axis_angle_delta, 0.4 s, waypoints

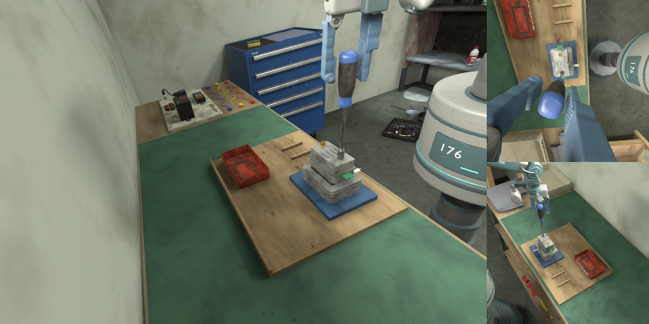R 484 -80 1159, 0 0 -100, -87 49 0, 43. Base. Camera 862 238 1317, -29 -77 -57, -87 46 -16

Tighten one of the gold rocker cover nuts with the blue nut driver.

position: 0.3 -1.8 0.0; rotation: 0.00 0.00 1.00 53.6
